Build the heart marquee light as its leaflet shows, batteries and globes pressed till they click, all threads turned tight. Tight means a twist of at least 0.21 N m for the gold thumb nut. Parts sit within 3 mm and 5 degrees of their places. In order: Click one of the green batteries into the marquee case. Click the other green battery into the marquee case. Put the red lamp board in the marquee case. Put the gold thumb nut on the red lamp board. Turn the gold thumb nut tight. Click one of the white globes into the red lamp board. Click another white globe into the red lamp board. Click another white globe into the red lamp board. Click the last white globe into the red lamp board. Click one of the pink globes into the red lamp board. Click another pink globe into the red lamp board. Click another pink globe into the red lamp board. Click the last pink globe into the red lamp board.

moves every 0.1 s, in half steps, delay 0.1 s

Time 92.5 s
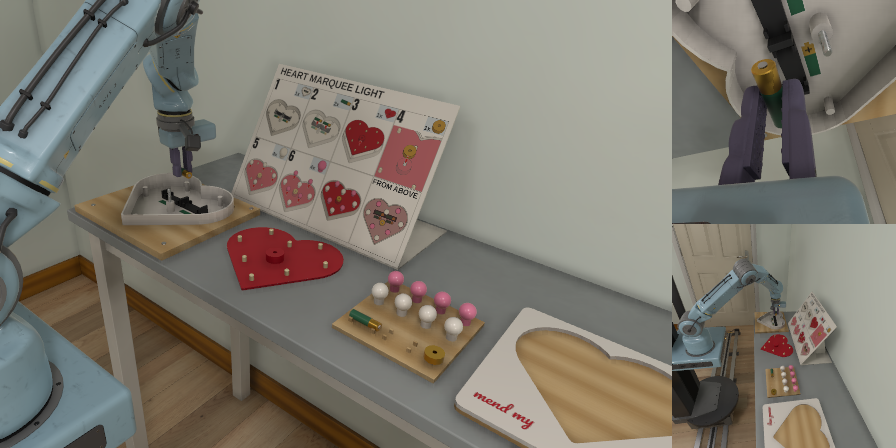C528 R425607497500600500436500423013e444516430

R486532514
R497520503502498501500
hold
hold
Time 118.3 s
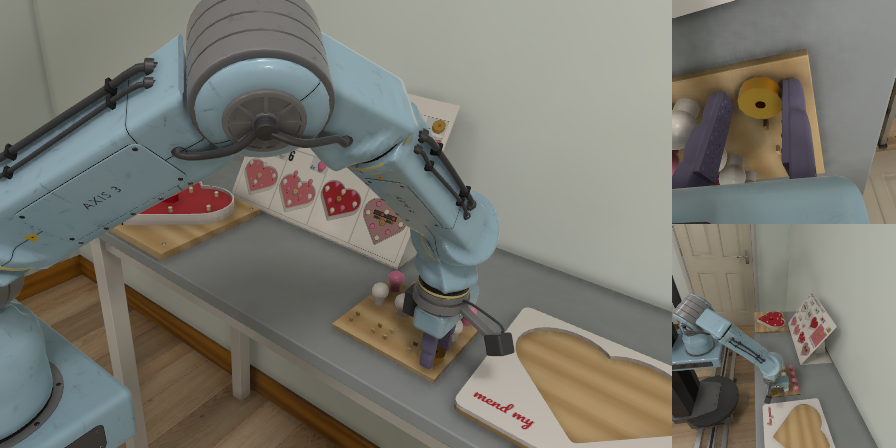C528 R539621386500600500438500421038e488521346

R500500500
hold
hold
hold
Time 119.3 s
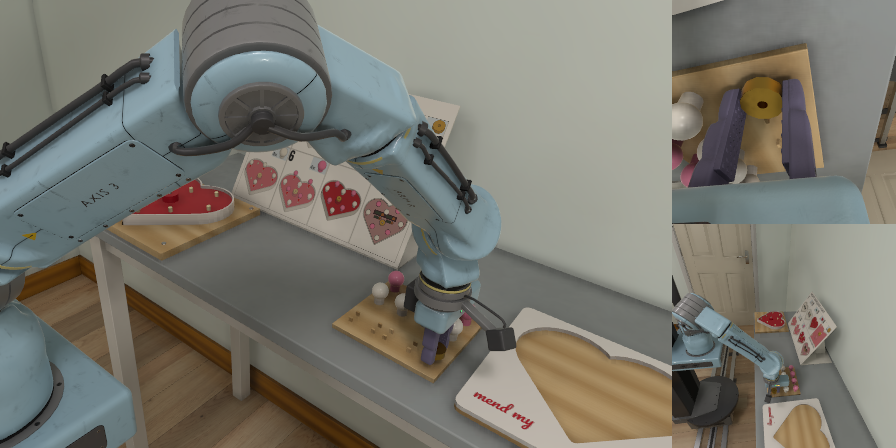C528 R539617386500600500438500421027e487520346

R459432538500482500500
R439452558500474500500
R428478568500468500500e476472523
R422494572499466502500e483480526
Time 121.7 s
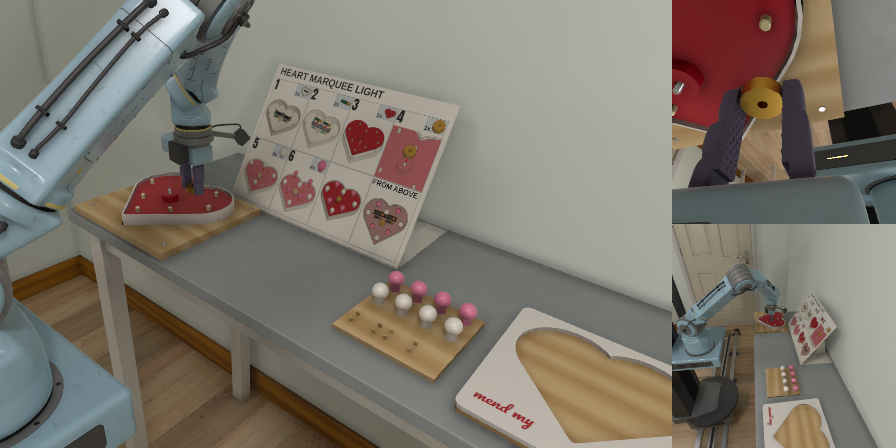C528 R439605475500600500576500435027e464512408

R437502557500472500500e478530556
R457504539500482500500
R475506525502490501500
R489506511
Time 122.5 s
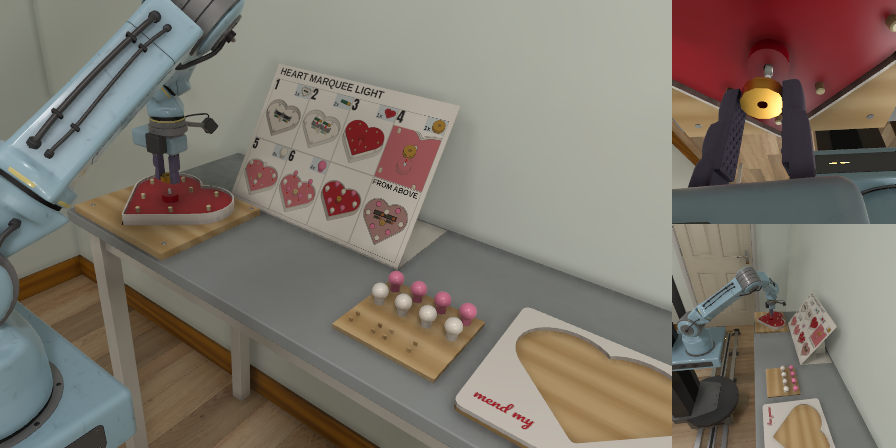C528 R426606487500600500587500451027e458518422

R503526497
R501528498
R498518499500504500500
R497510497500528500500
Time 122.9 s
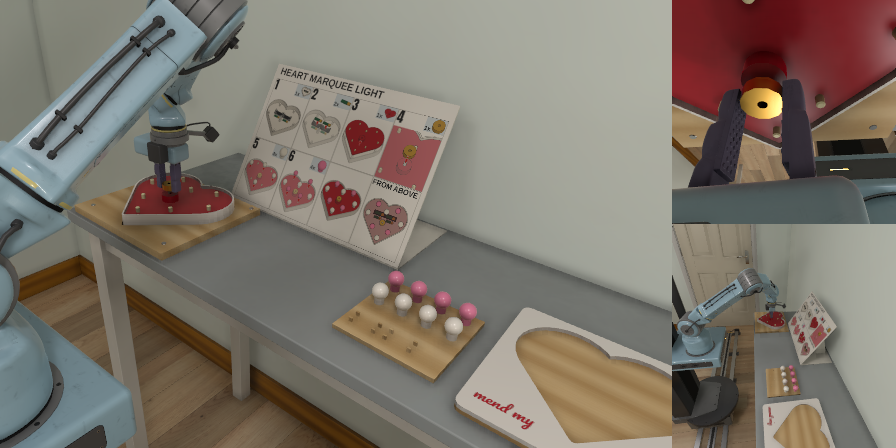C528 R427611486500600500587500451027e459520423

R496504494500556500500
R492504493500580500500e452464502
R490504494500596500500e421446505
R489504496501604498500e429458506
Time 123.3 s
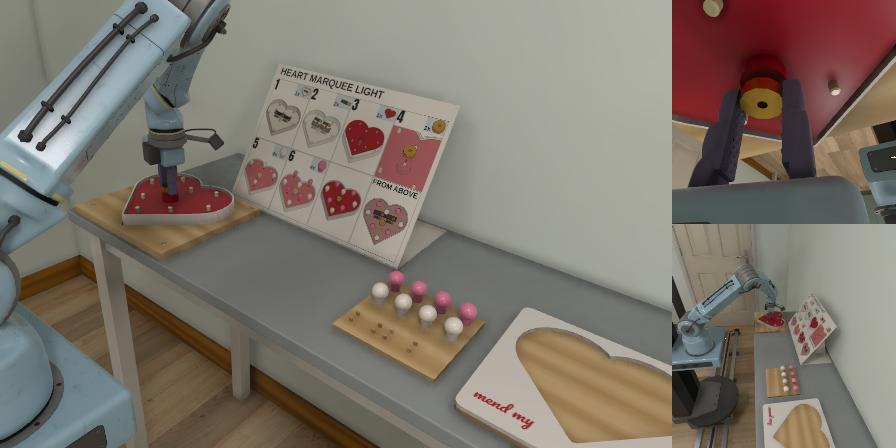C528 R425612485500600500555500417027e454517423

R488504497499606497500e450476506
R489502500498608499500e458484507
R488502502500606500500
R490502505500608500500
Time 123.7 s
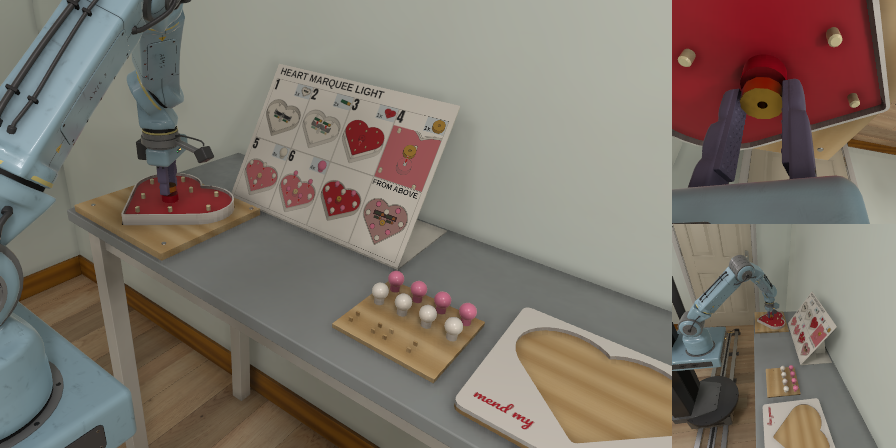C528 R422612485500600500468500405027e439509425

R491502507500610500500
R492502510500612500500
R493502512500612500500
R497502514500612500500
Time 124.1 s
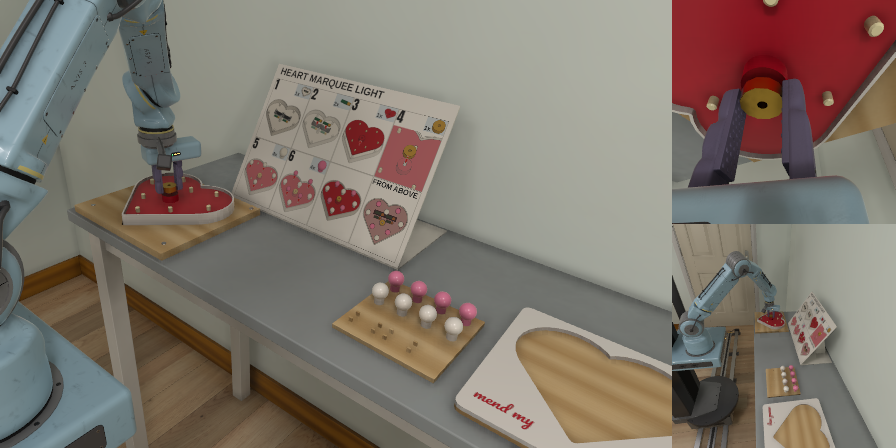C528 R421612487500600500413500451027e433507426

R499502514500612500500
R503502514500612500500
R506502513500612500500
R508502512500614500500
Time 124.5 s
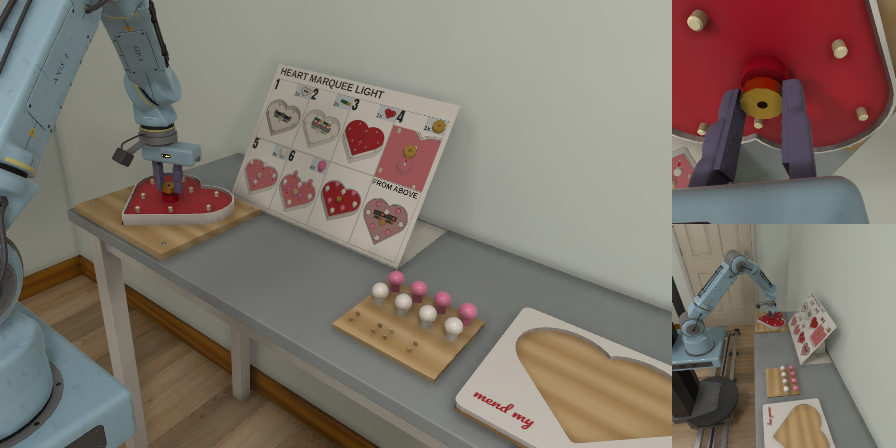C528 R421612490500600500406500533027e424507429

R511502511501614498500
R512502509501610498500
R515502506500612500500
R514502503500610500500
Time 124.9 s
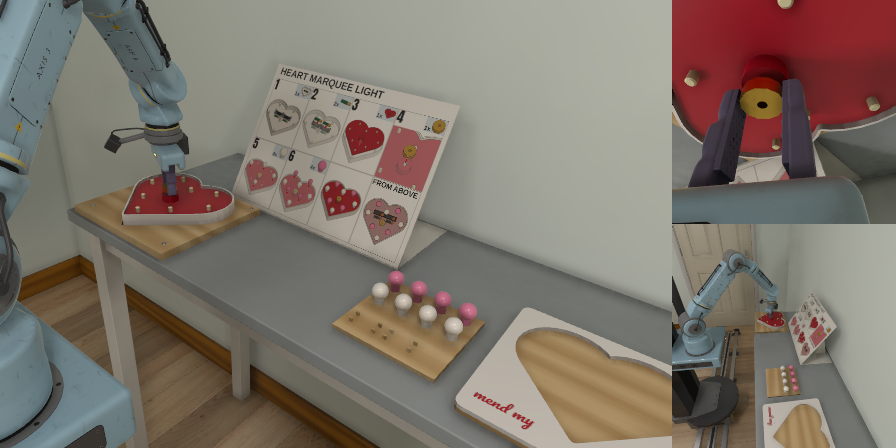C528 R423612492500600500463500593027e416507431

R515502500501612498500
R516500498501612498500e472504506
R515500495501610498500
R514500493501612498500
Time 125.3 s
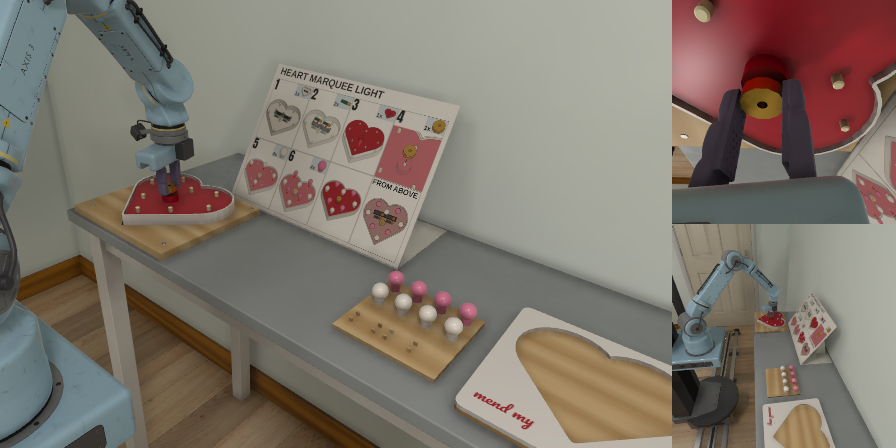C528 R425612491500600500546500589027e409508432

R511500489501612498500
R509500488501612498500
R505500487501612498500
R503500486501610498500
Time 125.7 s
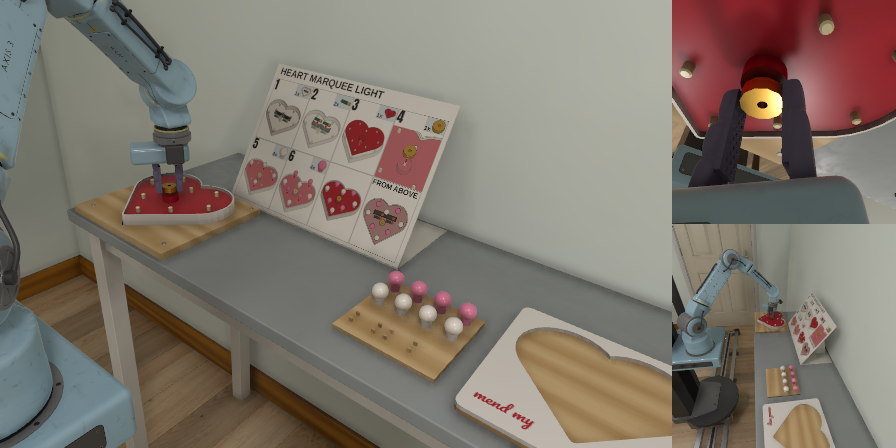C528 R427612489499600500597501524027e401509433

R501498487501612496500
R498498488501598496500
R499498491501574498500
R500498496501544498500e464514505
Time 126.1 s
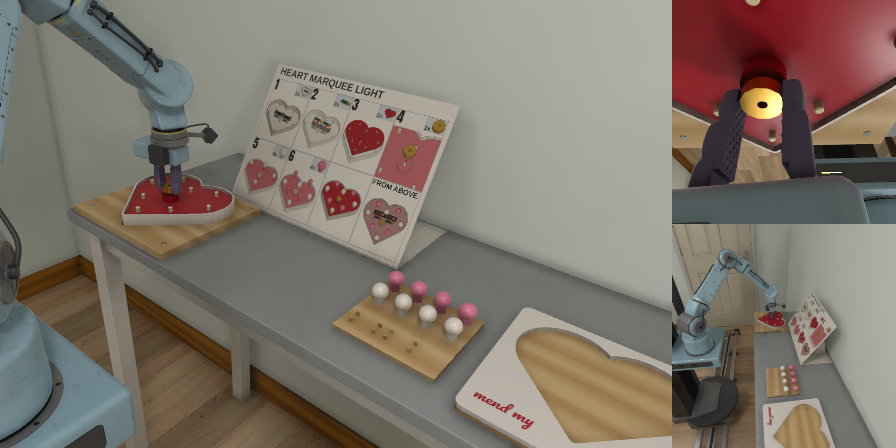C528 R426612486500600500587500450027e390512434

R501500498501518498500
hold
hold
R502498501500500500510
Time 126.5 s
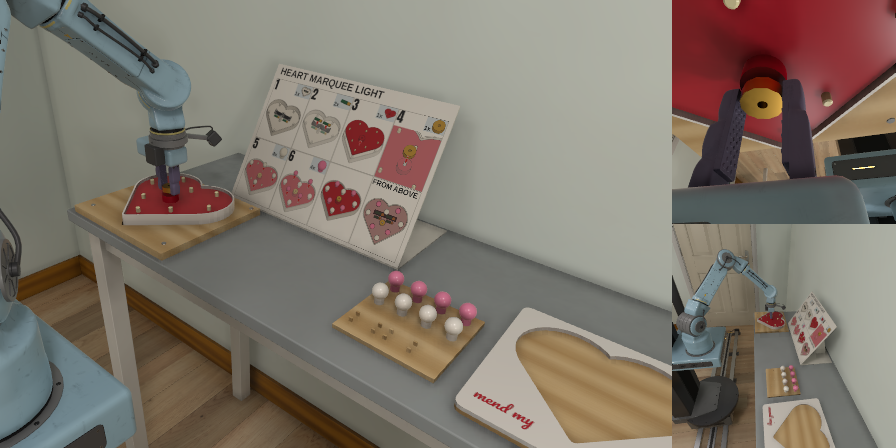C528 R426612486500600500579500439027e386513434

R502498501500500500509
R500500500
R498502499498498499500
hold
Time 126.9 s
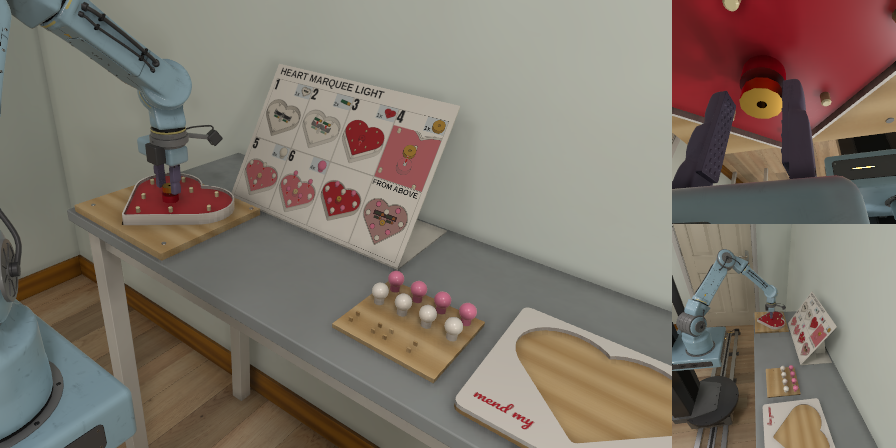C528 R427612486500600500579500438036e386513434

R504500501500482500500
R508500501500454500500
R510500506500426500500
R506500511499404502500
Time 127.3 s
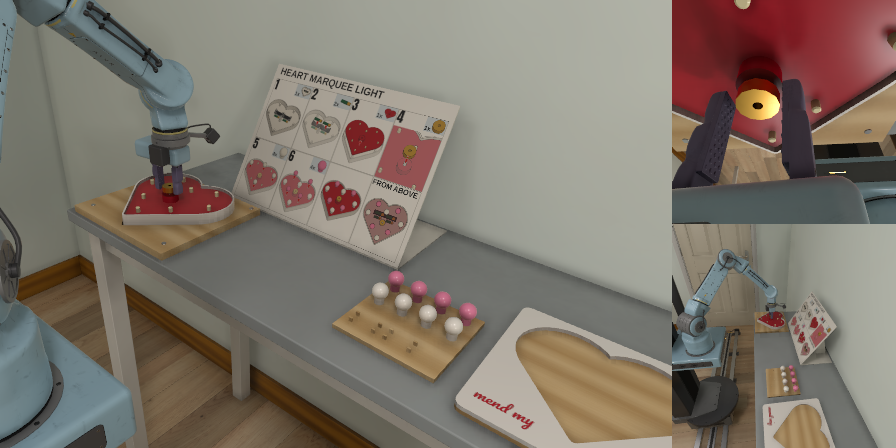C528 R428612487500600500594500467036e390512434

R504500517497392501500
R500500517497388501500
R495500517499390502500
R492500516499390502500
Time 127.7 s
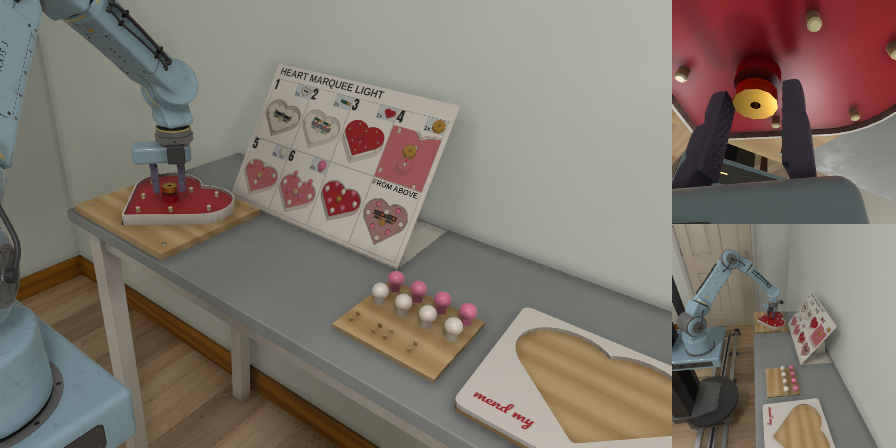C528 R428612490500600500592500538036e398510434

R489500513500388500500
R487500510500388500500
R486500507499388502500
R483502504497388501500
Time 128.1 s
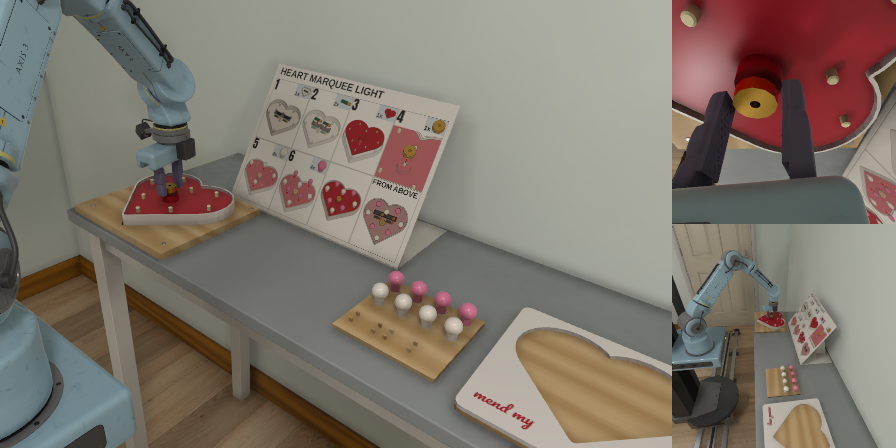C528 R426612492500600500532500595036e406509433

R483500500500390500500
R482500497500390500500
R485500494497390501500
R486500492497388501500
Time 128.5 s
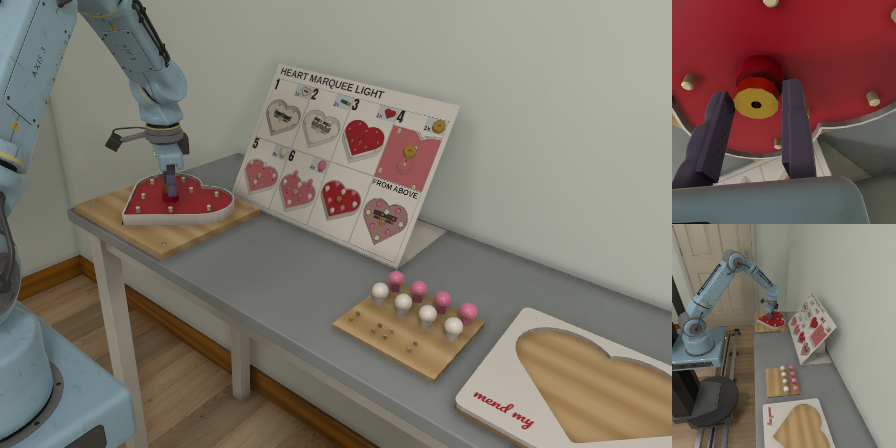C528 R421612492500600500440500580036e415508431

R490500487500390500500
R491500486502388501500
R493500484499390502500
R498500484499388502500
